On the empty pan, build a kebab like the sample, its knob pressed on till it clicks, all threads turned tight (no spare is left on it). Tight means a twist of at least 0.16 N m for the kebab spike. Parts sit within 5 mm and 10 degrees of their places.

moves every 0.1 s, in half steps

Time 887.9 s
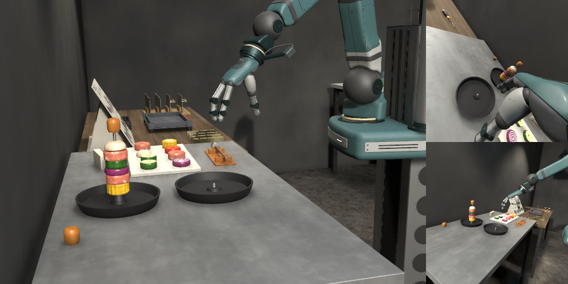C512 R514544533501600499418500442096t515488623i521606624m504606625e600453600

hold
Rm500498500
Ri498500500m500481499
Ri496500500m500456485
Ri495500500m501444462
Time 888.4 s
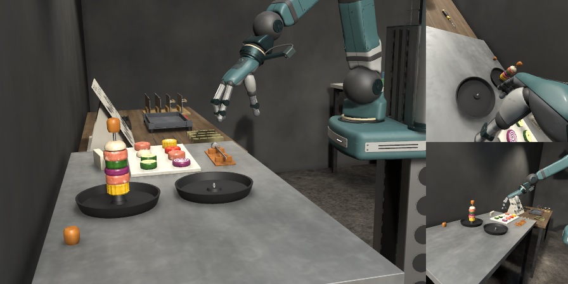C512 R514544533501600499418500442087t515488623i518605624m504574618e600453600

Rm502457456
Ri498500500m502481468
hold
Rm501499493
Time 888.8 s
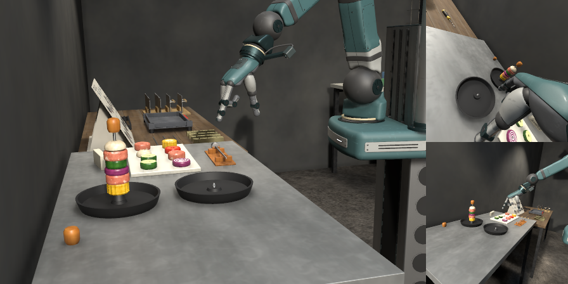C512 R514543533501600499418500442072t515488623i516605624m506544579e600453600

Rt500501500i499499500m500500495
R497500513500502500500t500511501i499489501
R496500530501504502500t500514501
R492500554502508501500t500515501i500485501
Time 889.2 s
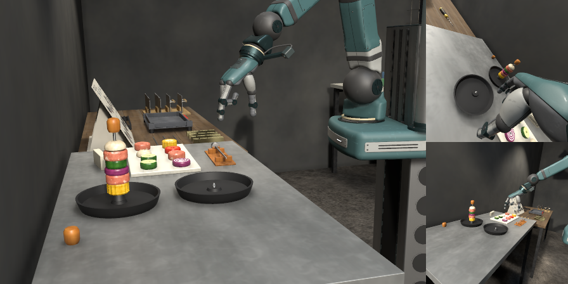C512 R514544538500600500417500444055t515499624i515595625m506544575e601452601

R487502576502512501500t500513500i500487500
R483504590503514503500t500513500i500487500
R482508596503516503500t500513500i500489500
R481510598504516501500t500512500i500488500
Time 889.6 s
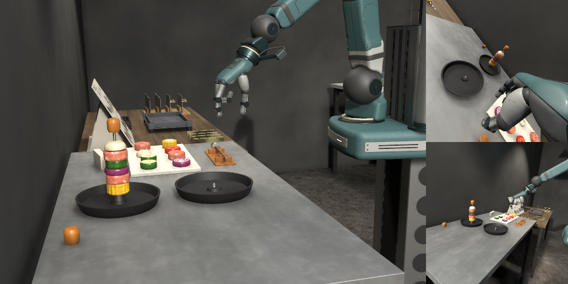C512 R510545557498600502411499454032t515514624i515579625m506544575e605451606

R481514598504516501500t500510500i500488500
R481520598505518503500t500509500i500488500
R481524598505518503500t500509500i501488500
R482528596504518501500t500509500i500495500
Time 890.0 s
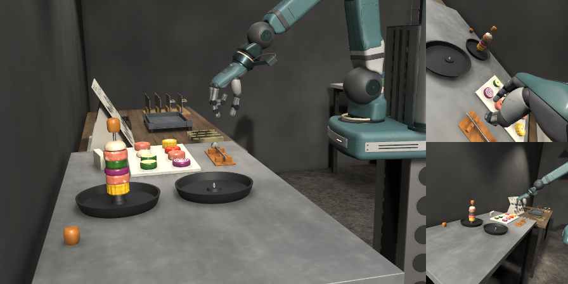C512 R507549577497600505406499466014t515525625i516565626m506544574e607451608

R482534596504518501500t500509500i500494500
R482540594505516503500t500505499i500493499m500500499
R483546591504516501500t501516494i503480493m500500497
R484550587504516501500t500506498i501493498m500500499
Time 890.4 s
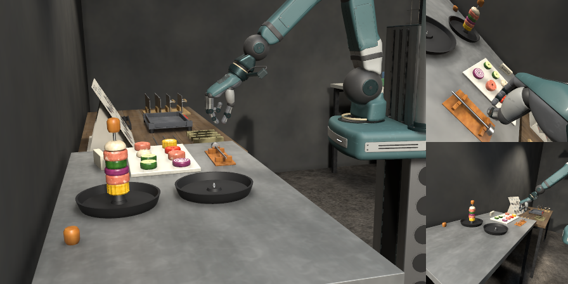C512 R503558596497600508402499478000t516538622i517551622m506544573e602452609

R486554580504514501500t501515495i502487495m500500498
R488548565504512501500t500494502i499507503m500500501
R492538546502508501500t500500501i500501500m500500499
R497524528t499493503i498509503m500500502
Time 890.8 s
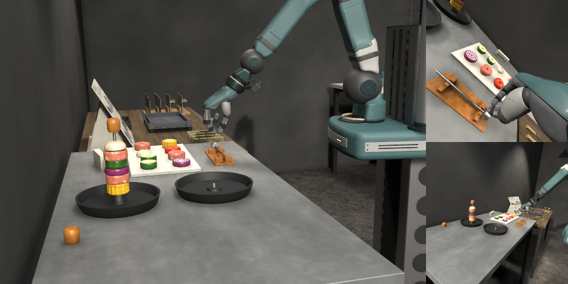C512 R501568607497599510401499486000t516537623i517553623m506544572e594453610

R500510515502502499500i499507502
R500502506t500496501
hold
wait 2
R499502498
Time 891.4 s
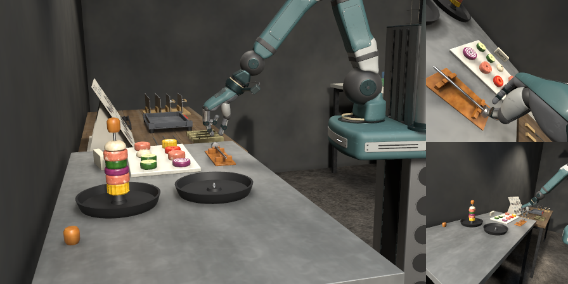C512 R501568609498599511401499486004t515533624i516560625m506544574e593454611

R500512485500496500500
R503522472500494500500
R504534470500492500500
R502540477500494500500
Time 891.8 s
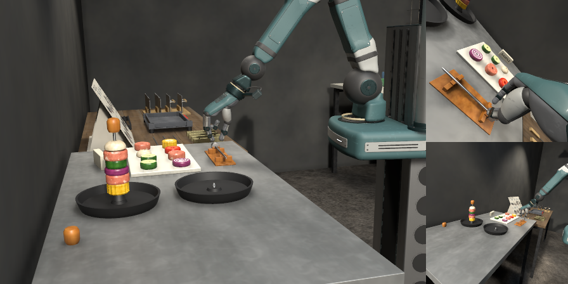C512 R502573604497599511402499482004t515533624i516560625m506544574e589455610

R500536485
R500526494
R501514498
hold
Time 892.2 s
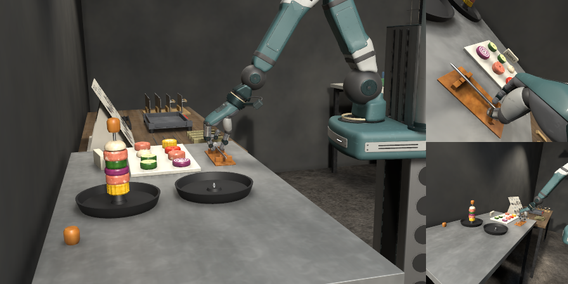C512 R502579602497599510402499481004t515533624i516560625m506544574e584456609

hold
Rt500505500i500495500
hold
Ri501494500
